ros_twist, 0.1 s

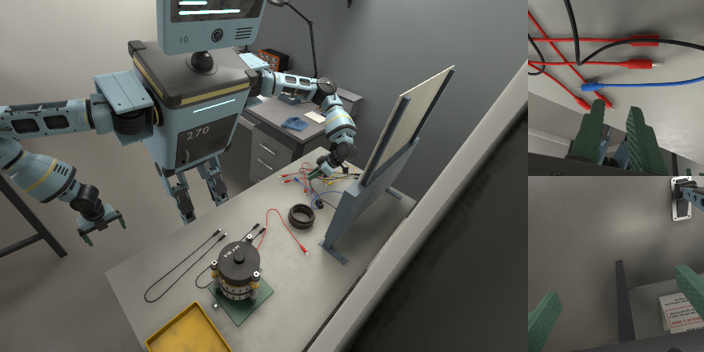R 30 -447 716, -1 2 -100, 0 100 2, 110. L 393 348 836, -48 -27 -84, 47 -88 2, 22. Base. Camera 809 -444 1563, -50 56 -66, 69 72 9

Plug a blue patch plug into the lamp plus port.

right_twist: {linear: {x: 0.000, y: 0.000, z: 0.000}, angular: {x: 0.00, y: 0.00, z: 0.00}}
right_gripper: {position: 0.110}
left_twist: {linear: {x: -0.078, y: -0.011, z: -0.031}, angular: {x: 0.00, y: 0.01, z: -1.07}}
left_gripper: {position: 0.022}
cmd_vel: {linear: {x: 0.000, y: 0.000}, angular: {z: 0.00}}
